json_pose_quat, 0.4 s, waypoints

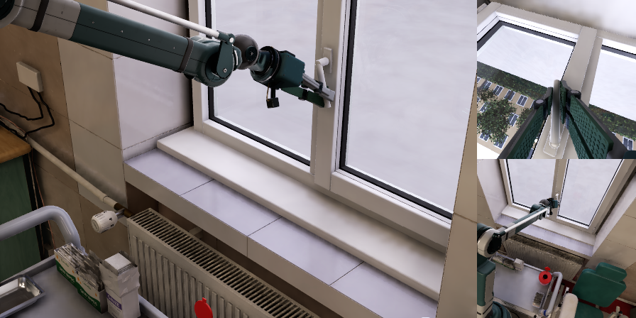R 1116 -151 1377, 81 -20 -55, -1 94 -34, 16. Camera -235 -1253 2148, 60 64 -49, 72 -69 -1
{"arm": {"position": [1.116, -0.151, 1.377], "rotation": [0.446, -0.081, 0.878, -0.153], "gripper": 0.016}}

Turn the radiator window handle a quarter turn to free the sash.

{"arm": {"position": [1.117, -0.184, 1.400], "rotation": [0.414, -0.188, 0.813, -0.365], "gripper": 0.000}}
